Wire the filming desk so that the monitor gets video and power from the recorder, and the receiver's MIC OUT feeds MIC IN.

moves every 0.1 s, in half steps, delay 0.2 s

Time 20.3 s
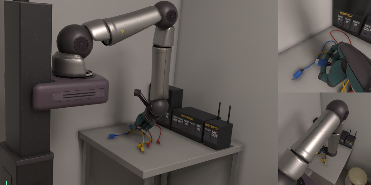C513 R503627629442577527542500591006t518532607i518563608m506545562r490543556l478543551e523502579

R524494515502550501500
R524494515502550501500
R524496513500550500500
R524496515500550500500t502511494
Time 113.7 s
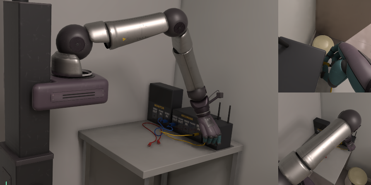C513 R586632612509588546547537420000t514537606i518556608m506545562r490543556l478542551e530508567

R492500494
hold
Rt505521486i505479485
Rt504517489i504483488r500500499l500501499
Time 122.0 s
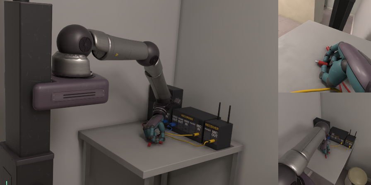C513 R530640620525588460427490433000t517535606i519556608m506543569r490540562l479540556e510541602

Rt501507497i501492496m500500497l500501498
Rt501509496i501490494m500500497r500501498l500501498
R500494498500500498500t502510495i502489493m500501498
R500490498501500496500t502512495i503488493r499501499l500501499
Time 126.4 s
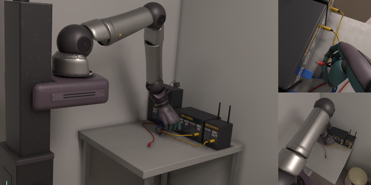C513 R548632649512584552556538426001t516535606i520556609m506545562r490543556l478542550e513505594

hold
hold
R502500500498506500500
R505500503496514501500
R505500505497518503500
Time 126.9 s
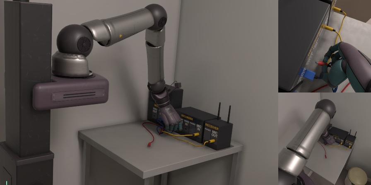C513 R549632649511585552556538427001t516535606i520555609m506545562r490543556l478542550e514505594

R505500505497520503500
R507500504
R507498504
R509500504500504500500
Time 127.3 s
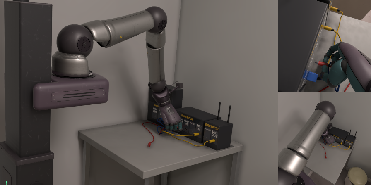C513 R550632651515586549548537420001t516535606i520556609m506545562r490543556l478542550e514508595

R510498506
R510498506
R509498504
R507496504
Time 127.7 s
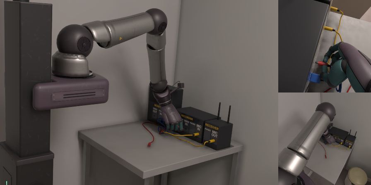C513 R552632652516586548546537419001t516535606i520556609m506545562r490543556l478542550e514510595

Rt502507497i500491495
Rt503509496i501490494
Rt503510495i502489493
Rt503511495i502487492
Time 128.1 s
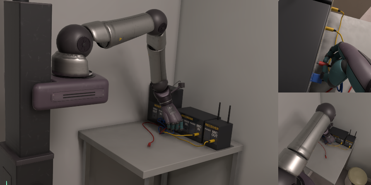C513 R552632652516586548546537419001t515535606i519556609m506545562r490543556l478542550e514510595

Rt503513494i501486491
R504498501t504519489i503481486m500500501l501500501
R507498502t505523485i504478482
R509498502t505524484i505477481
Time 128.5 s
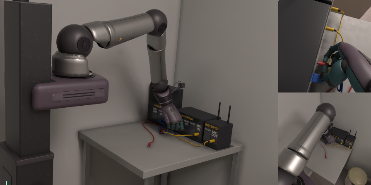C513 R552632652516586548546537419000t515535606i519555609m506545563r490543556l478542551e514510595

R513496501
R515496502t506524485m500500499
R514496507
R516494508500500500500
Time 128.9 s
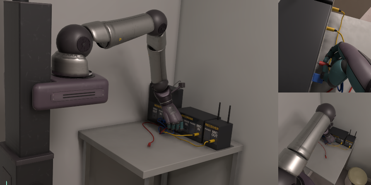C513 R553632653516586548546537419000t515535606i519556609m506545563r490543556l478542551e515511595

R516494508
R516494504
hold
R511496503
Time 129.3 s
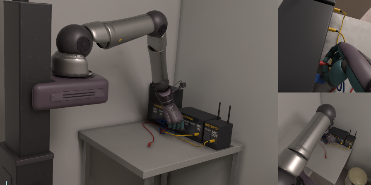C513 R554632653516586548546537419000t514536606i518556609m506545562r490543556l478542551e515511595

R506498500
R503498497
R499500494e495494503
R498500492
hold
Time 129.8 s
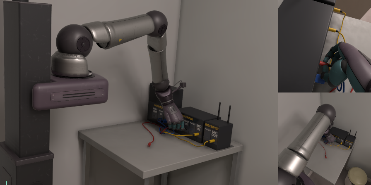C513 R554632653516586548546537419000t514536606i519556609m506545562r490543556l478542551e515511595

hold
hold
R501500496t505518490i504481486
Rt501507497i501493496
R503500497t500499500i500501500
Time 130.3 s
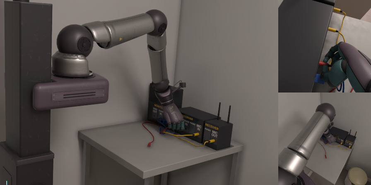C513 R554632653516586548547537420000t515535606i519555609m506545562r490543556l478542551e514510595

Rt500497500i500503500
Rt500495500i500506500
R499496496t502492501i499510499m500499505r500500503l500498502
R493482487501500498500t503493500i499507499m500498507r500499504l500499503
R484466477505504495500t502500500i499503499m500499508r500498507l501498506
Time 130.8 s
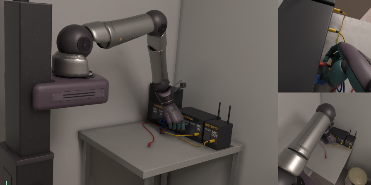C513 R554632653516586548546537419007t514531606i519560609m506545562r490543556l478542551e514511595

R475458467505512488500t501503500m500500506r500499504l500499504
R470462460506520484500i500499500m500500504r500501503l500500503
R468472461506530482500m500500503r500500502l500500502
R471482466503538481500r500499503l501499503
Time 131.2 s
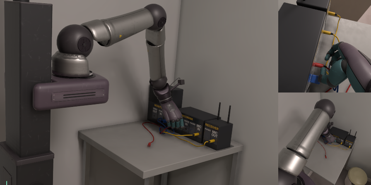C513 R551627649523584549544536418010t517529607i517565608m506543572r490541563l478540557e511503595

R472490470500544484500t501502499i501497499l501499501
R473494474498548484500t500500499i500499500l500500501
R473496476497548486500t500503499i500496499m500500499r500500499l500500499
R474496478497548486500t500500501i499500500m500501500r500500501l500500501
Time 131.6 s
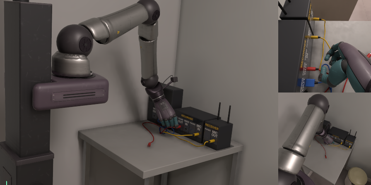C513 R547624644542580543528534410008t518530606i518563608m506543574r490540566l479539559e506501600

R476498479495548487500t500500501i500501500m500500501r500500501
R474500480495548487500m500500501
R474500480493548487500
R474500480493548489500l500500499
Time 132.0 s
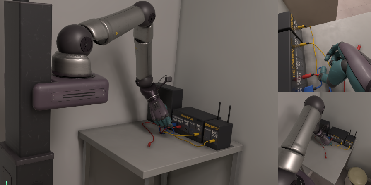C513 R544624640556578529507531405007t517531607i518563608m506543574r490540566l479539560e503503604

R474502480492548492500
R476502479492548494500e490540519
R474504480491548496500
R474502480491548498500
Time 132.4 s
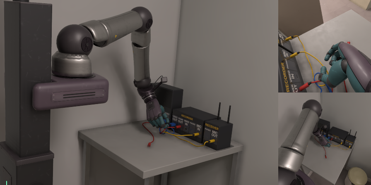C513 R540624636566575507480526406008t517531607i518564608m506543574r490540566l478539559e500510608

R474504478492548500500
R476504479494548501500
R476508477495550503500
R476508477495550505500
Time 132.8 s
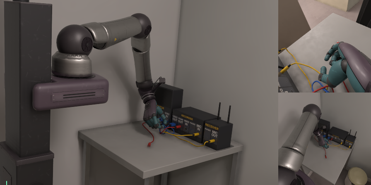C513 R536625632566574487458523412008t517531607i518564608m506543574r490540566l478539559e500515609

R476508477496548509500
R476508477499548511500
R476510477500548510500
R475512475503548512500
